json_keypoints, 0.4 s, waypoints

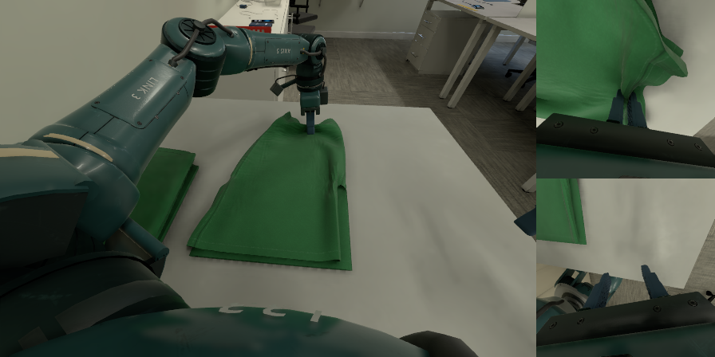R 414 -133 943, -18 19 -96, 68 -69 -26, 54. L 642 279 799, 7 -13 -99, 88 48 0, 8. Base. Head 35 45. Camera 95 46 1176, 58 41 -71, 57 -82 0
{"right": {"points": [435.6, -155.5, 1059.0, 388.7, -107.4, 953.0, 438.9, -158.0, 933.6]}, "left": {"points": [633.7, 294.6, 917.7, 654.7, 286.2, 799.0, 629.7, 272.5, 799.0]}, "base": [0.0, 0.0, 0.000], "head": [0.609, 0.785]}

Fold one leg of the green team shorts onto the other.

{"right": {"points": [435.9, -154.9, 1058.6, 389.4, -106.5, 952.6, 439.1, -157.5, 933.2]}, "left": {"points": [633.0, 295.9, 922.7, 651.6, 286.1, 804.0, 630.4, 274.4, 804.1]}, "base": [-0.1, 0.3, 0.000]}
